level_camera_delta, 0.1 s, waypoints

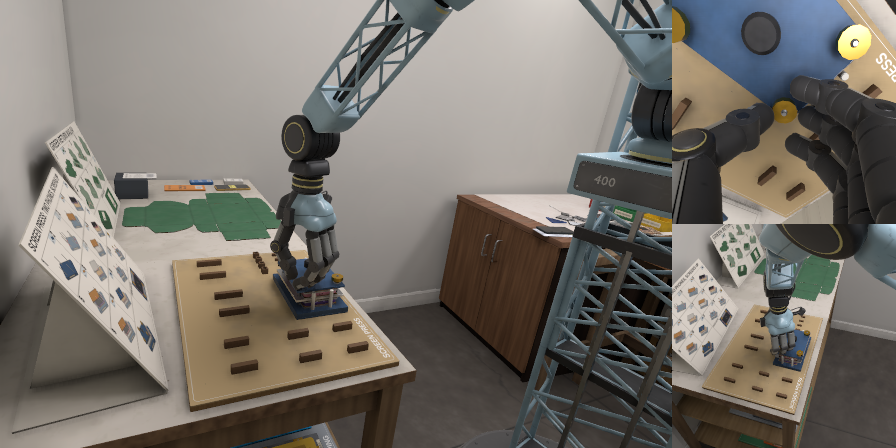R -38 373 761, 0 100 0, 88 0 -48, 22, tips 0 -21 175, 30 13 175, 0 24 179, -30 13 175. Camera 472, 3 32 95, 100 -9 0

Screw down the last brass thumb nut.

R500490500500460500507t500495500i500506501m500504500r500507501
